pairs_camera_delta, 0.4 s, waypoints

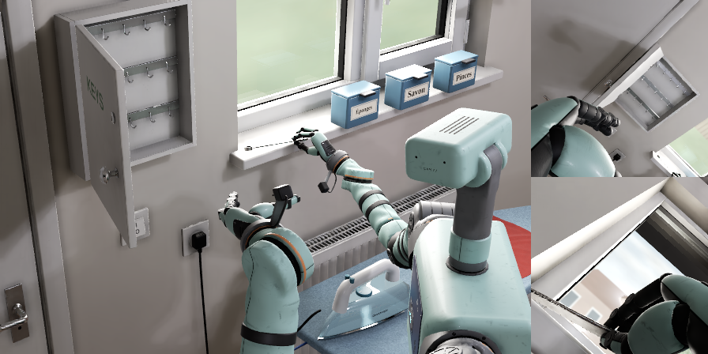R 84 -96 2235, -72 -9 68, -17 -94 -30, 0, tips 14 35 103, 18 46 105, 4 46 105. L -4 34 1247, 40 -37 84, 90 -1 -44, 81, tips 13 10 103, 18 -89 104, 3 -89 105. Camera 2167, 0 -89 -45

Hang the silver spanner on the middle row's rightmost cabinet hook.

R: position x=+0 y=-23 z=-12 rotation rx=+4.9 ry=-2.8 rz=+5.4 thumb thumb_x=+2 thumb_y=+27 thumb_z=-15 index index_x=-2 index_y=-20 index_z=-11 middle middle_x=+0 middle_y=-9 middle_z=-5 | L: position x=+0 y=+0 z=+0 rotation rx=+0.1 ry=+0.0 rz=+0.0
